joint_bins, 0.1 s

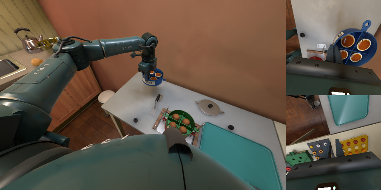R joints 79 131 -79 124 -83 88 -79, 163 -531 237, 1 0 -100, 95 -30 1, 15. L joints 89 23 -91 72 -91 89 -61, 553 118 192, 0 1 -100, 94 -34 0, 3. Torso joints 488. Base. Head 16 49. Camera 105 21 563, 63 18 -75, 27 -96 0

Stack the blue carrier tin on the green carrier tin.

128 128 128 128 128 128 128 35 132 127 130 140 131 133 143 0 128 128 128 128 128 128
